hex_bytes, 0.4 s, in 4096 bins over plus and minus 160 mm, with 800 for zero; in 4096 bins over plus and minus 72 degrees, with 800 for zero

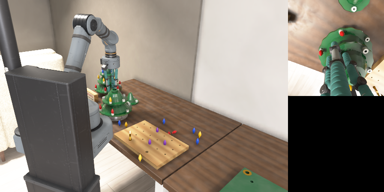R -184 524 1263, 0 100 0, 90 0 43, 29. Base. Camera 664, 1 41 91, 100 -1 0

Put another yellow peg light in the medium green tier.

6308035647FC806948C5B800800800
